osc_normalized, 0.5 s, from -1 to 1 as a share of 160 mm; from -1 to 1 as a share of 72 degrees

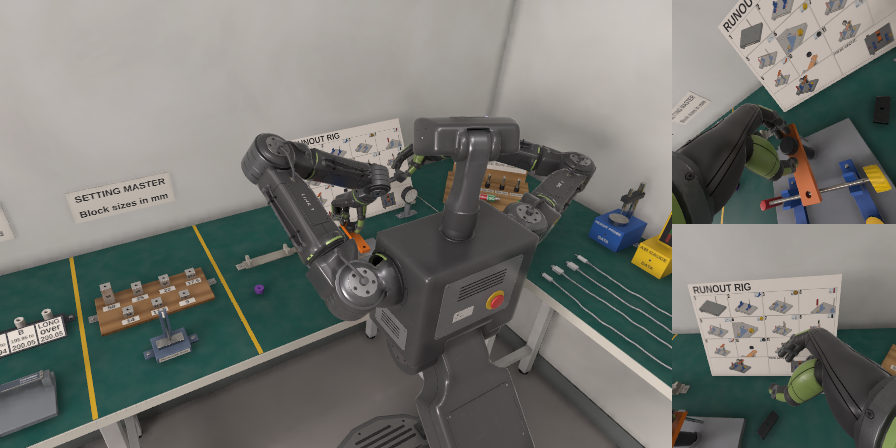R 501 -231 203, 17 62 -76, 96 -27 0, 45, tips 15 17 124, 24 76 126, 6 76 126, -10 40 66, -21 39 60. L 410 -5 130, 0 0 -100, -99 -12 0, 38, tips 15 -20 124, 24 -74 125, 6 -74 125, -10 -40 66, -22 -40 59. Base. Camera -506 581 882, 71 -42 -57, -49 -87 2

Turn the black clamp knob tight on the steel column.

[0.000, 0.001, 0.000, 0.000, 0.000, 0.000, 0.06, 0.000, 0.000, 0.000, 0.000, 0.000, 0.000, 0.000, 0.000, 0.000, 0.000, 0.000, 0.000, 0.000, 0.000, 0.000, 0.002, 0.001, 0.003, 0.000, 0.000, 0.000, 0.43, 0.002, -0.036, 0.001, 0.000, 0.033, 0.001, -0.004, 0.044, -0.001, 0.000, 0.000, 0.000, 0.000, 0.000, 0.000, 0.000, 0.000, 0.000]
